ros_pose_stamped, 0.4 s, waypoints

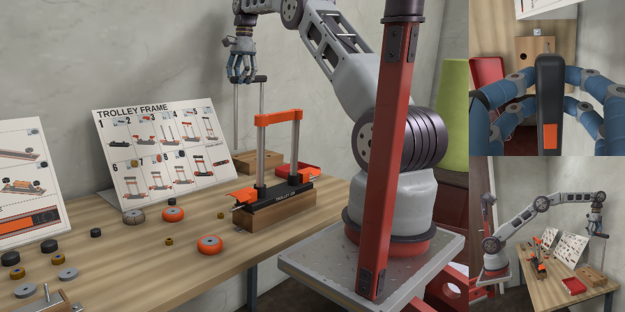R 975 -210 324, 1 8 -100, 100 0 1, 20, tips 18 -15 145, 18 21 145, -18 21 145, -18 -16 144. Base. Camera 14 660 426, 72 -63 -28, -66 -75 0
pose: {position: {x: 0.9752, y: -0.2100, z: 0.3243}, orientation: {x: -0.705, y: -0.708, z: -0.031, w: 0.027}}
gripper: {position: 0.0204}
thumb: {thumb_x: 0.0182, thumb_y: -0.0150, thumb_z: 0.1452}
index: {index_x: 0.0184, index_y: 0.0214, index_z: 0.1454}
middle: {middle_x: -0.0184, middle_y: 0.0208, middle_z: 0.1454}
ring: {ring_x: -0.0184, ring_y: -0.0158, ring_z: 0.1445}
base: {forward: 0.0000, left: 0.0000, turn_left: 0.000}

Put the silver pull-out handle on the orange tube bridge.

pose: {position: {x: 0.8755, y: -0.1454, z: 0.4011}, orientation: {x: -0.705, y: -0.708, z: -0.028, w: 0.019}}
gripper: {position: 0.0054}
thumb: {thumb_x: 0.0182, thumb_y: 0.0250, thumb_z: 0.1162}
index: {index_x: 0.0184, index_y: -0.0338, index_z: 0.1021}
middle: {middle_x: -0.0184, middle_y: -0.0333, middle_z: 0.1028}
ring: {ring_x: -0.0184, ring_y: 0.0338, ring_z: 0.1036}
